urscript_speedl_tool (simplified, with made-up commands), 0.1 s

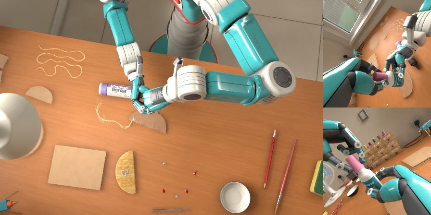R -19 837 180, 81 0 -58, -58 0 -81, 16, tips 10 17 82, 15 43 83, 4 43 83, -6 26 39, -14 26 36. L -19 784 182, 0 100 0, 99 0 16, 7, tips 10 -18 82, 10 -42 82, 4 -29 44, -6 -27 40, -14 -26 36. Camera 1701, 0 98 21, 100 0 0

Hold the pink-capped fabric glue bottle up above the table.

right: speedl(in_tool([0.000, 0.000, 0.000, 0.00, 0.00, 0.00]), a=5)
right: rq_move(254)
right: set_thumb([0.015, 0.065, -0.050])
right: set_index([-0.005, -0.036, -0.020])
right: set_middle([-0.005, -0.035, -0.020])
right: set_ring([0.000, 0.000, 0.000])
right: set_little([0.000, 0.000, 0.000])
left: speedl(in_tool([0.001, 0.001, -0.006, 0.00, 0.00, 0.00]), a=5)
left: rq_move(255)
left: set_thumb([0.000, -0.040, -0.015])
left: set_index([0.005, 0.040, -0.015])
left: set_middle([0.001, 0.001, -0.010])
left: set_ring([0.001, -0.009, -0.007])
left: set_little([-0.002, 0.000, -0.012])
